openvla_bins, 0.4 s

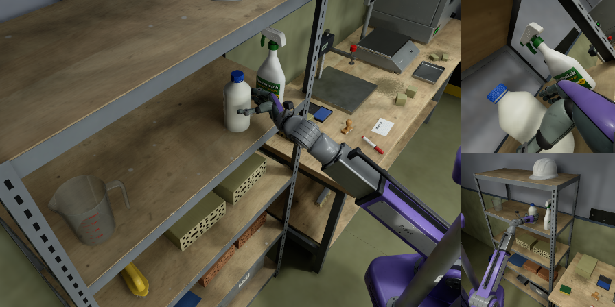R 48 -166 1179, -96 -12 25, 27 -69 68, 93, tips 15 -10 122, 21 104 119, 4 105 123, -12 105 120, -28 102 98. Camera 1300, -1 -70 -71

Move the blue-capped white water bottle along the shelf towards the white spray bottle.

182 146 102 129 145 145 255 128 128 128 128 128 128 128 128 128 128 128 128 128 128 128
